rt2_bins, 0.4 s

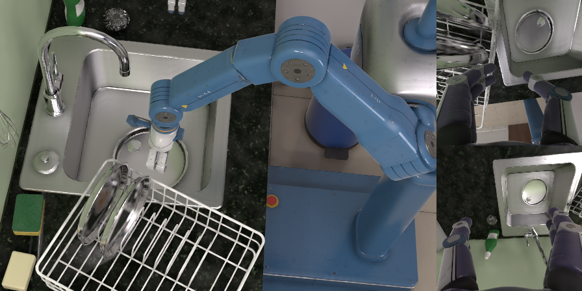R 580 -200 533, 0 0 -100, 1 100 0, 126, tips 0 -75 146, 12 74 147, -12 74 147. L 578 154 358, 2 -2 -100, -21 -98 2, 46, tips 0 32 145, 12 -31 146, -12 -31 147. Camera 518 914 1842, -4 -47 -88, -99 -8 8

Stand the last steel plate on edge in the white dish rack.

0 128 128 128 128 128 128 0 128 128 128 128 128 128 128 128 128 132 90 70 128 154 197 163 128 128 128 128 128 128 128 128 128
